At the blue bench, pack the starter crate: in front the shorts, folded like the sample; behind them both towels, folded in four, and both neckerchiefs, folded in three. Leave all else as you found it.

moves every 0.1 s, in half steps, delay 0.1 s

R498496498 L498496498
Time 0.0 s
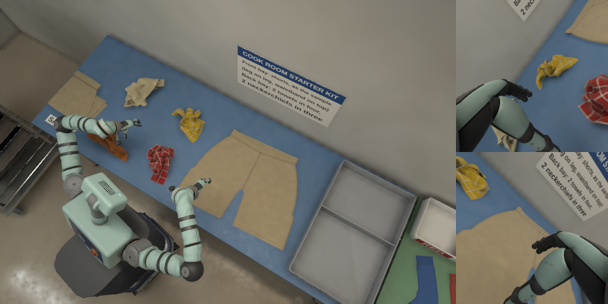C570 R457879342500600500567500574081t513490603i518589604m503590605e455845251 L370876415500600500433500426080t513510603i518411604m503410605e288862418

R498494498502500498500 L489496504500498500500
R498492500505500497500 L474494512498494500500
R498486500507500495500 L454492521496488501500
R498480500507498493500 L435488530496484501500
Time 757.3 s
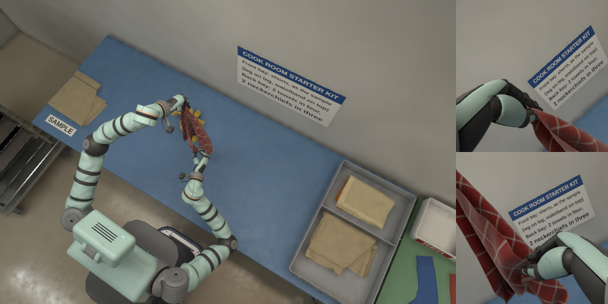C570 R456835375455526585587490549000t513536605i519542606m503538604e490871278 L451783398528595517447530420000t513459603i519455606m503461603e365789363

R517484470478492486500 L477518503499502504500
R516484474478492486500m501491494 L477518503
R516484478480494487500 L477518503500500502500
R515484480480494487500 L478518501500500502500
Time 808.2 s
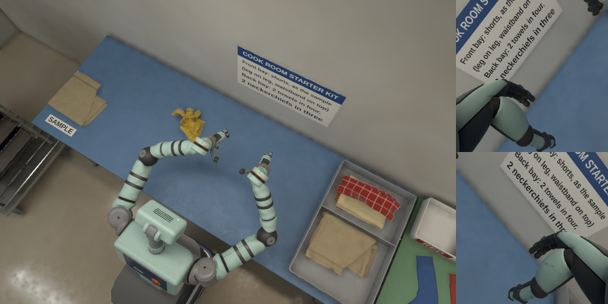C570 R528869372507599512545486588062t513502605i518576605m503577605e526874289 L478869400507599512437514423062t513498604i518423606m503423606e390860378

B496533501
B497527500
B498521500
B498515501
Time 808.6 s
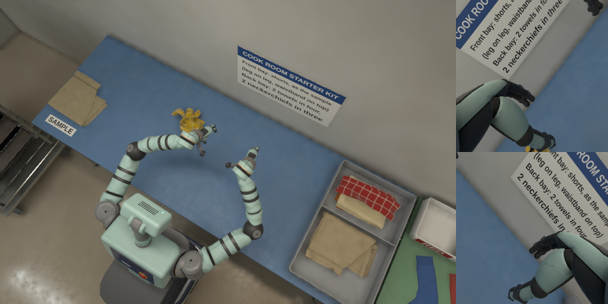C570 R515869378507599512545486588062t513502605i518576605m503577605e515874295 L465869406507599512437514423062t513498604i518423606m503423606e379860383

B499508500
hold
hold
hold
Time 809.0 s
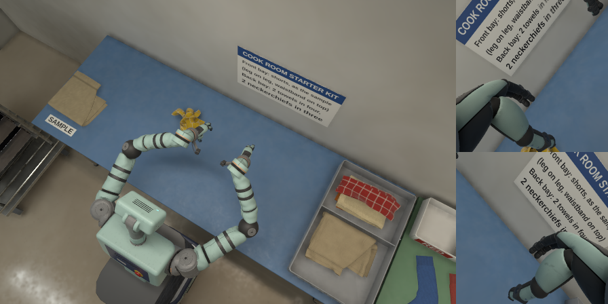C570 R512869380507599512545486588062t513502605i518576605m503577605e513874296 L462869407507599512437514423062t513498604i518423606m503423606e377860384

hold
hold
hold
hold
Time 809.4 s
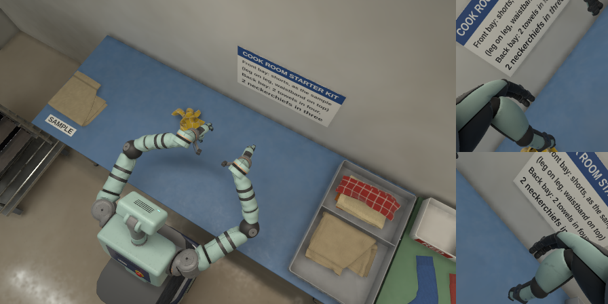C570 R513869379507599512545486588062t513502605i518576605m503577605e513874296 L463869407507599512437514423062t513498604i518423606m503423606e377860384

hold
R493496491502500502500t500504500i500495500m500496500 L489504504500504500500t500495500i500503500m500504500
R489496482t500505500m500495500 L480512511498508500500i500509500m500505500
R482496475503502505500i500495500m500495500 L471522520498512502500t500495500
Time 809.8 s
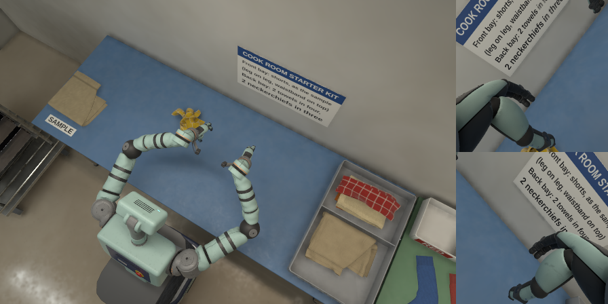C570 R513869378506599513545486588059t513503605i518574605m503575605e513874295 L462870408507599512436513425058t513496604i518425606m503425606e376860384

R479498468503502509500t500504500i500497500m500496500 L464530525498516502500t500495500i500503500m500505500
R479498464503502509500t500508500i500494500 L462534524498518502500t500499500m500501500
R481496465505502509500t500501500i500499500 L464536525496518501500t500490499i500505499m500504499
R481498465505502509500t500508500i500495500m500496500 L466536523496518501500t500498500i500502500
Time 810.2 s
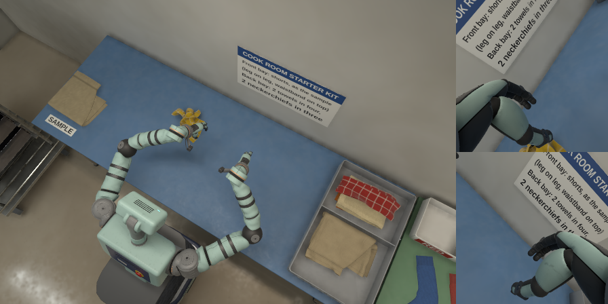C570 R509869372501599516547486587047t513510605i518568605m503571605e516875289 L455878413507599509427511433049t513491604i518430606m503429606e368867388

R479498464503502509500t500498500i500502500m500499500 L468538523498518502500t500491499i500505499m500504499
R480496462503502509500 L470540522497516504500t500502500i500499500m500501500
R482496463505502509500 L471540520497516504500
R484496463505502509500m500501500 L475542518498518502500
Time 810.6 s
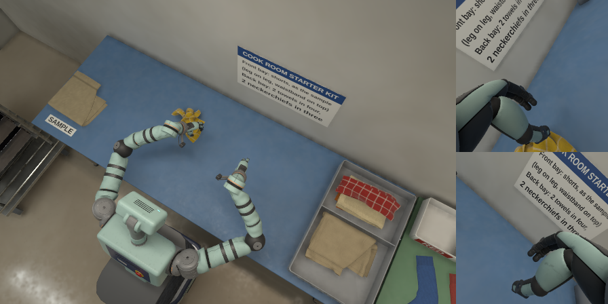C570 R504869364495598519549486586047t513510605i518569605m503569605e519875282 L448887418506600506418508443040t513486604i518434605m503433605e360874391

R482496463505500509500e508510473 L477542517498516502500
R482498463504500511500 L477544515498514502500
R484498461504502511500 L477546515498514502500
R484496461505502509500 L480546513500514502500
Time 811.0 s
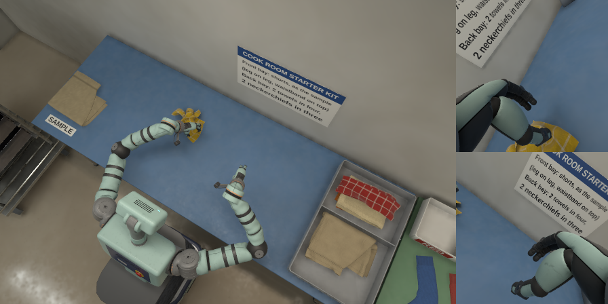C570 R500870355487596524552486584049t513509605i518570605m503570605e522875271 L443899423505600503411506454043t513489604i518433605m503433605e354883391

R482496461505502509500 L482546511500514502500
R484496461504502511500 L484548512498514502500
R486498461504502511500 L484550512498512502500
R487498468503502509500e502508474 L487540508500510502500
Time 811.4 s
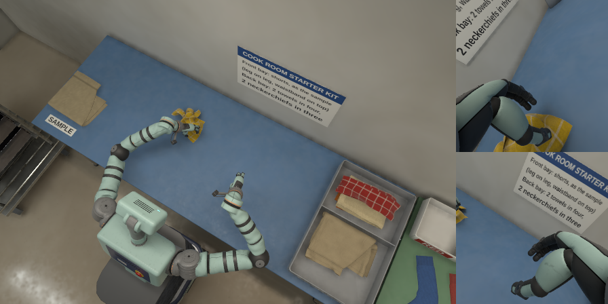C570 R497869348481594528554486583049t513509605i518570605m503570605e523875264 L440909425504600501407504463043t513489604i518433605m503433605e352888391

R490496476503502507500 L491528503500508502500
L496514501
R497498495
hold
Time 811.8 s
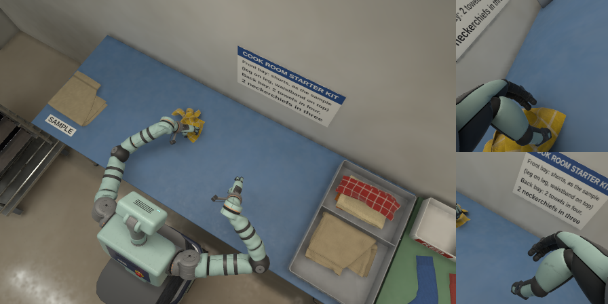C570 R496869344478593530555487582049t513509605i518570605m503570605e523875259 L438915426503600501406503467043t513489604i518433605m503433605e351892390

hold
L499500496
L499504494
L499510492
L499514492
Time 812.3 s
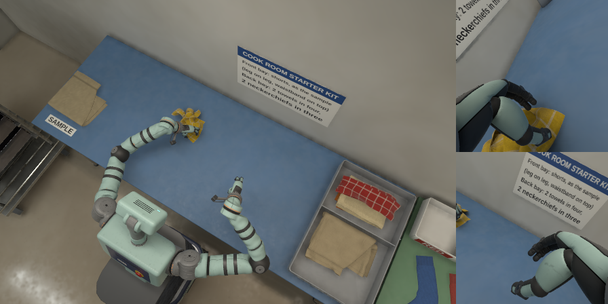C570 R496870344478593529555487582049t513509605i518570605m503570605e523875259 L439916426503600501406503467043t513489604i518433605m503433605e350893390

L501514494
L498514498
L498516500
L498516498
